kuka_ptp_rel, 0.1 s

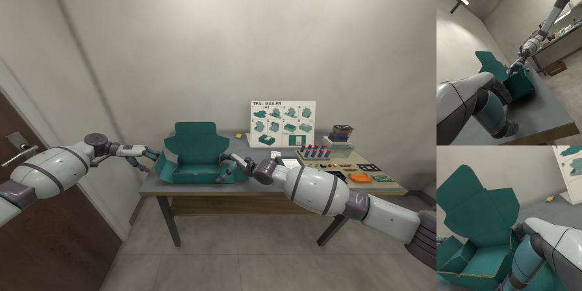R joints 85 45 -74 100 53 -19 82, 790 0 34, 1 85 -53, 100 0 1, 119, tips 22 -17 149, 30 139 148, 6 138 151. L joints 82 54 -51 70 131 -71 -82, 794 337 51, 9 -45 -89, -17 87 -46, 49, tips 21 -23 153, 30 -93 155, 6 -93 154. Torso joints 392. Base. Head 0 34. Camera 238 0 560, 83 0 -56, 0 -100 0

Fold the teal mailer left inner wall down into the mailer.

L: PTP_REL {A1 -1.48, A2 -0.55, A3 1.62, A4 -0.11, A5 2.48, A6 0.04, A7 -1.32}
L: GRIP(49.6)
